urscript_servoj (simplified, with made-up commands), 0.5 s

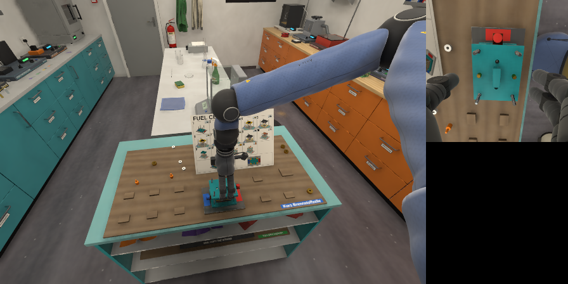R joints 105 28 -114 128 -70 -1 3, 569 -78 144, 1 0 -100, -100 -6 -1, 112, tips 0 -71 177, 15 64 178, -15 63 178. Torso joints 775. Base. Head -4 42. Camera 141 -10 757, 74 -4 -67, -6 -100 0
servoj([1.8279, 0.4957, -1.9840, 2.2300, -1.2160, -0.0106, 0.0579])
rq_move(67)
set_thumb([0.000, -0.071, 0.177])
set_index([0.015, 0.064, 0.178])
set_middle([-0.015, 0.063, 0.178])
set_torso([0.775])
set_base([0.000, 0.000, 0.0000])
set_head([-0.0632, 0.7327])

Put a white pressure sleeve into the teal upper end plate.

servoj([1.8825, 0.5128, -1.9585, 2.2067, -1.2374, 0.0730, 0.1948])
rq_move(127)
set_thumb([0.000, -0.055, 0.177])
set_index([0.015, 0.042, 0.172])
set_middle([-0.015, 0.041, 0.170])
set_torso([0.772])
set_base([0.000, 0.000, 0.0002])
set_head([-0.0657, 0.7327])
